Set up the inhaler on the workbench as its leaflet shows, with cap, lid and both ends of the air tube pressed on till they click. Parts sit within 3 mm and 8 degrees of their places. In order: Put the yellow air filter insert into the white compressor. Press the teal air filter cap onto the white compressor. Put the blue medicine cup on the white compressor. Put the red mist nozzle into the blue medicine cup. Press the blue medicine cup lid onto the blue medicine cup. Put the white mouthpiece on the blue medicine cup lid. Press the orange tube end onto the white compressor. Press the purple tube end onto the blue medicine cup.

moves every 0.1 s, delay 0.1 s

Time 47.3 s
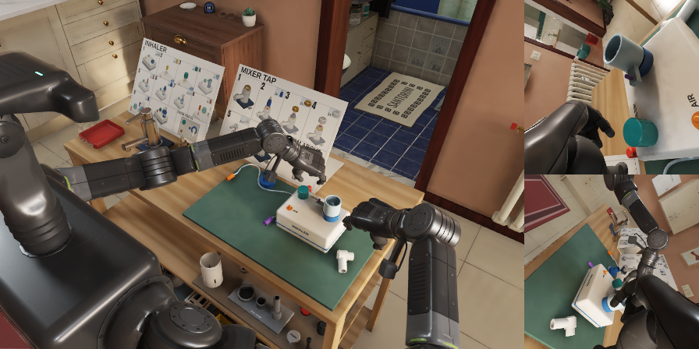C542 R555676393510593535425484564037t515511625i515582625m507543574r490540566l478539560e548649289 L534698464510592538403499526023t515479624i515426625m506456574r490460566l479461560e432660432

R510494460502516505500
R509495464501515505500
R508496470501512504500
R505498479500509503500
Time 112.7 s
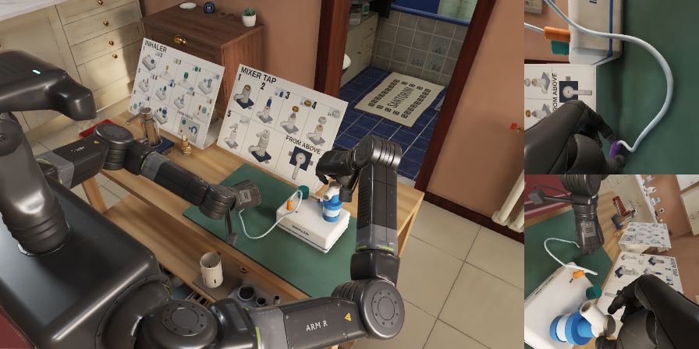C542 R544673433520593530420498560019t515522624i515569626m507543574r490541566l478539560e542656336 L484716460476574563406500465007t515469625i515438626m507457574r490460566l479461559e403656449

Rt500504500i500494500 Lt500495500i501508500
R499500500t500499500i501494500 L498502500t500499500
Rt500504499i501495498 L498503500t500495498i501508497
R499501500t500509498i501492497m500500498r500500498l500500498 L498501500t501490496i502512495m500500497r500500497l500499498
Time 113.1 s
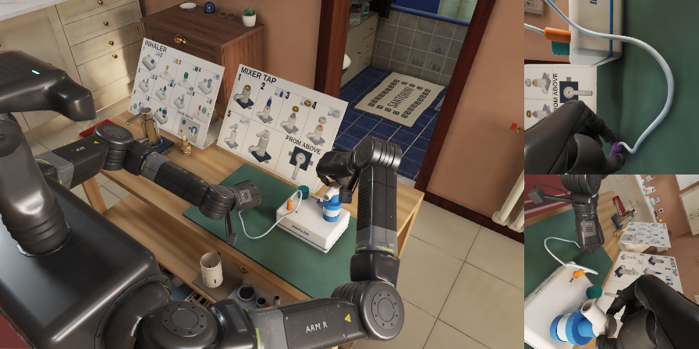C542 R544674433520593531420497560016t515522625i515564626m507543574r490541566l478539560e542657336 L484716460477574563406500465004t515468625i515441627m507457574r490460566l479461559e403656449

R498502499500501499500t501514497i501491497m500500497r500500497l501500497 L500489500497500499500t502487496i503514494l501500497
R498502499501502499500m500500497r500500497 L504475501494499497500m500500497r500500497l501500497e496482507
R498502499i502490497m500500497r500500497l501501498 L510471503490498493500t501489497i502511496m500500497r500500497l501499497e497481507
Rm500500497r500500497l500500498 L514477503487497491500t500493498i500507498m500500497r500500497l500500498
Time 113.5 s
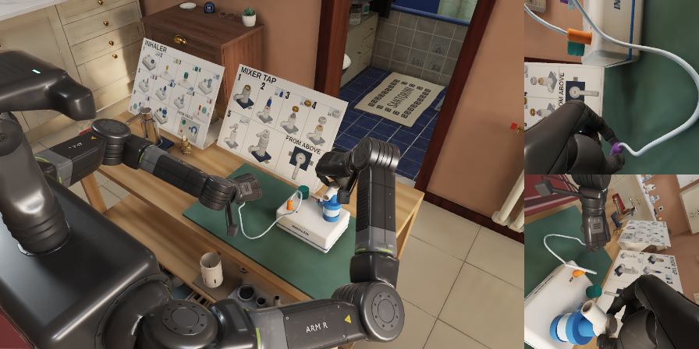C542 R544674433521593531421498561014t515525624i515563625m507543571r490540563l479540557e542657335 L486710460479578558407501464003t515467624i517443626m507457571r490460562l479461556e402653451

Rm500500497r500500497l500500498 L516481504485496490500t501494498i500505498m500500497r500500497l500500498
L517482504484496490500t501493498m500500497r500499498l500499498
Ri501490497m500500497r500500497l500501498 L516483505484496490500l500499499
L515483505484496490500
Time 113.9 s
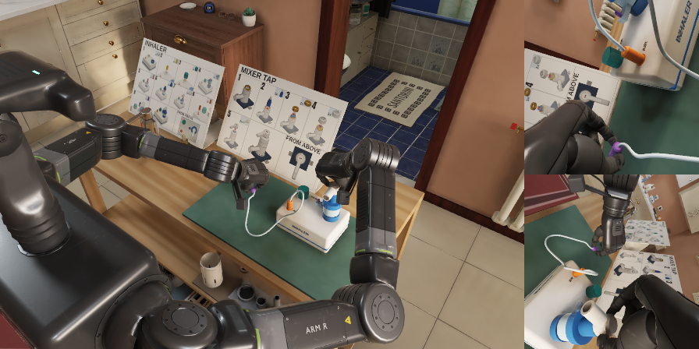C542 R544674433521593531421498561014t515525624i516563625m507543568r490540560l479540554e542658335 L493702461488592538409505459004t515468624i516442626m507456567r490459559l479460553e400649452

Rt502512497m500500497r500501498l500501498 L515483505484496490500
L515483504484497490500
Rm500501498r499501499l500501498 L515483504484497490500
L515483505485496490500
